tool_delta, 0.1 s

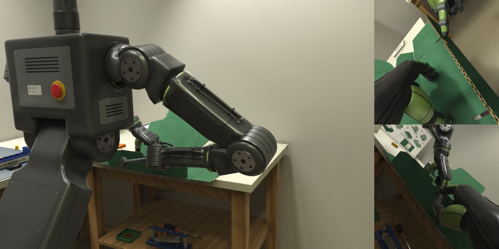R -119 356 1057, -1 83 56, -14 -55 82, 0, tips 33 78 94, 29 110 122, 5 41 64, -10 38 59, -22 38 55. L -160 367 1224, 8 99 12, -86 1 50, 80, tips 15 0 124, 23 -95 125, 6 -94 126, -10 -40 66, -21 -39 59. Base. Camera 1184, 0 18 98, 100 3 0

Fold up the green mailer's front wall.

R486515512514503506500t500500500i498506497m500500500r500501500l500500501 L504502508497501501501t500500500i503497500m500501500r500500500l500500500 B500500500
